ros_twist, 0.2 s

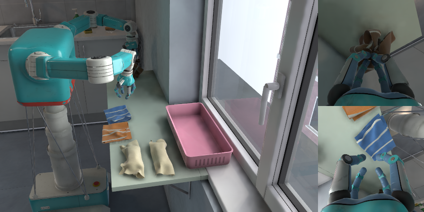R 392 -153 133, -11 20 -97, -33 92 22, 36, tips 0 -25 123, 25 0 123, 0 25 123, -25 0 123. L 464 404 128, 0 -1 -100, -98 -19 1, 6, tips 0 8 124, 11 0 124, 0 -12 123, -10 0 124. Base. Camera 376 -1494 768, 12 88 -47, 99 -15 -1

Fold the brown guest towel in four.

right_twist: {linear: {x: 0.007, y: 0.048, z: 0.038}, angular: {x: 0.08, y: -0.16, z: 0.16}}
right_gripper: {position: 0.036}
right_thumb: {thumb_x: 0.000, thumb_y: 0.000, thumb_z: 0.000}
right_index: {index_x: 0.000, index_y: 0.000, index_z: 0.000}
right_middle: {middle_x: 0.000, middle_y: 0.000, middle_z: 0.000}
right_ring: {ring_x: 0.000, ring_y: 0.000, ring_z: 0.000}
left_twist: {linear: {x: -0.004, y: -0.027, z: 0.056}, angular: {x: 0.00, y: 0.00, z: 0.21}}
left_gripper: {position: 0.000}
left_thumb: {thumb_x: 0.000, thumb_y: 0.000, thumb_z: 0.000}
left_index: {index_x: 0.000, index_y: 0.000, index_z: 0.000}
left_middle: {middle_x: 0.000, middle_y: 0.000, middle_z: 0.000}
left_ring: {ring_x: 0.000, ring_y: 0.000, ring_z: 0.000}
cmd_vel: {linear: {x: 0.000, y: 0.000}, angular: {z: 0.00}}
